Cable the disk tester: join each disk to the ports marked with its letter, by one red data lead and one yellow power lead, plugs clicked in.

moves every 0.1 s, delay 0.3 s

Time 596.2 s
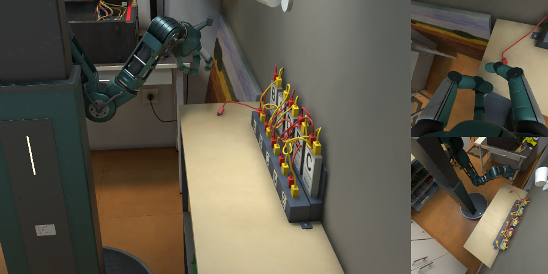C528 R495631613540582542495547412023t500516618i519511653m482511653e427640567

hold
hold
R500500499500500501500
R503503498499502504500
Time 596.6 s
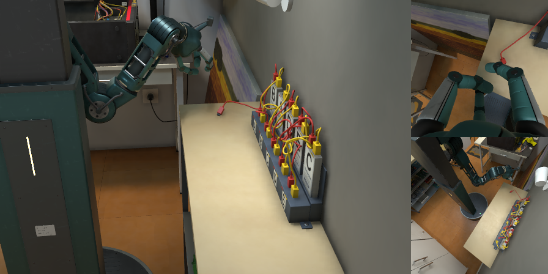C528 R496631612540582542495548412023t500516618i519511653m482511653e427640567

R507507495498504508500
R512513489496506512500
R516519482495508515500
R519524478495509516500
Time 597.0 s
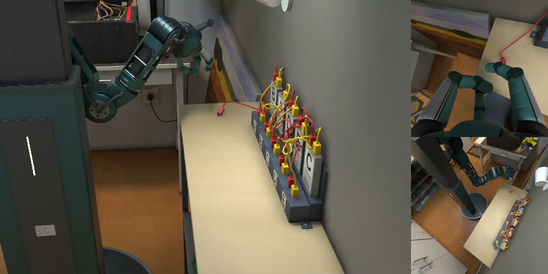C528 R496631611538583541493547412023t500516618i519511653m482511653e427640567

R521526478496509516500
R521529483496508516500
R519530491495508516500
R516527500495509516500
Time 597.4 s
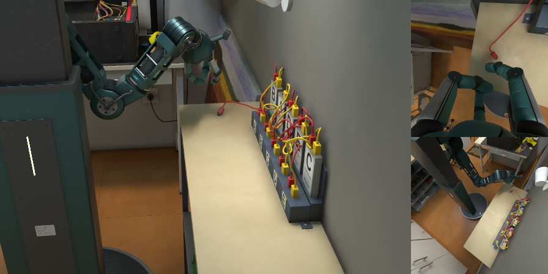C528 R502639605524591533475539411023t500517618i519511653m482511653e434637566

R512521506495508515500
R507514507496506511500
R504508505498504506500
R501503502499502502500
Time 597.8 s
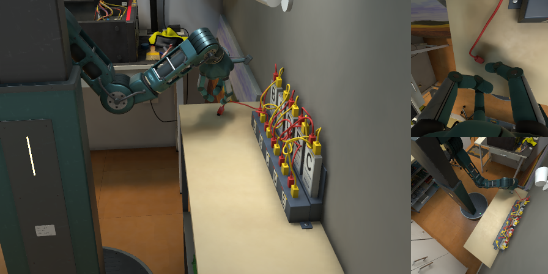C528 R509652600505596526456525414023t500516618i519511653m482511653e441632566

hold
hold
hold
R501505505500501499500
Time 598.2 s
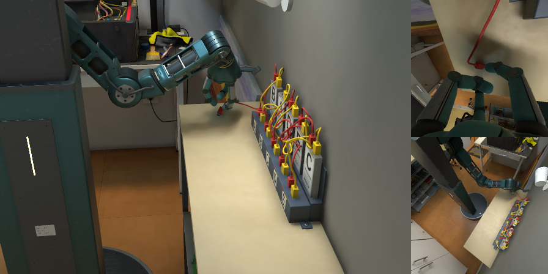C528 R511656602495597522449516416023t500517618i519511653m482511653e445629568

R502510509500502499500
R502511509500501499500
R502508506
R502505504
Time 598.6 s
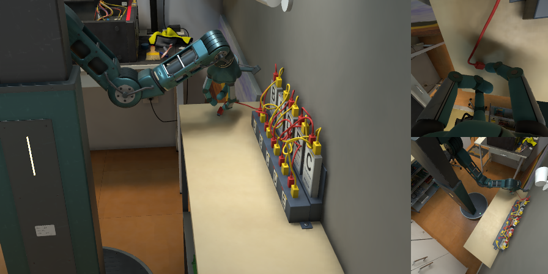C528 R511656603496597522448517416023t500516618i519511653m482511653e445630568

R501503503
hold
hold
hold
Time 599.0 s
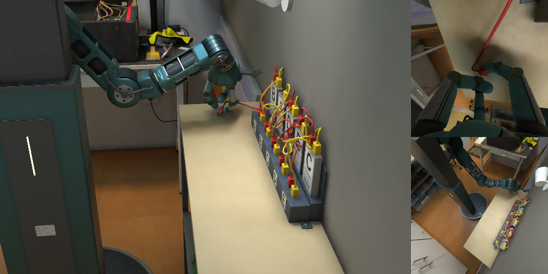C528 R512660605496597522448517416023t500516618i519511653m482511653e444630570

Ri483490494m518490494
Ri478487487m522487487
Ri479488486m521488486
Ri479488485m521488485
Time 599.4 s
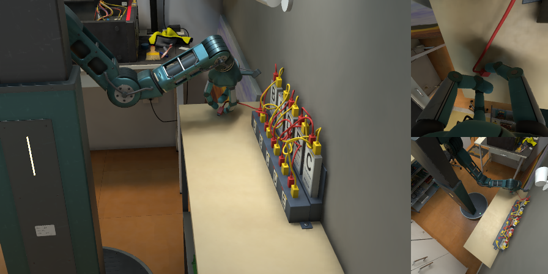C528 R512660606497597522448517416022t500517618i518510652m482510652e444630570

Ri479488485m521488485
Rm521488485
hold
hold
hold
